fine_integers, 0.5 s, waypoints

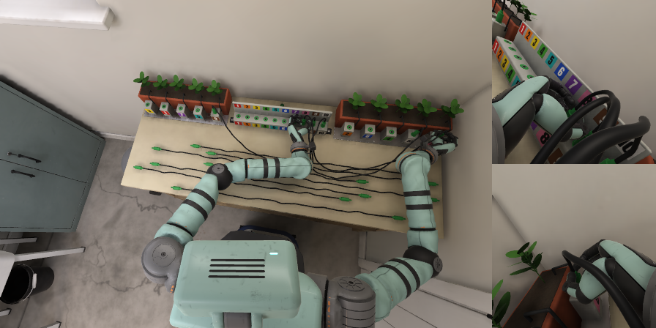R 636 -558 94, 93 -13 -34, -14 -99 1, 0, tips 15 32 89, 16 45 90, 5 38 53. L 639 -93 75, 88 -46 -13, -45 -89 5, 10, tips 14 -23 91, 14 -55 92, 6 -37 62. Base. Camera 195 -36 940, 25 15 -96, 18 -98 -10
63577,-55777,9383,24932,-1578,17520,0,1524,3176,8902,1595,4469,9015,536,3778,5254,63851,-9308,7536,20863,-4501,18052,993,1404,-2344,9059,1447,-5503,9150,565,-3691,6244,0,0,0

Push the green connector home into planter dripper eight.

63596,-55665,9473,24952,-1589,17509,1070,1412,2226,9103,1414,5684,9180,536,3625,6123,63692,-9439,7729,20855,-4525,18040,1012,1423,-2308,9049,1404,-5581,9191,565,-3696,6260,1,-1,0
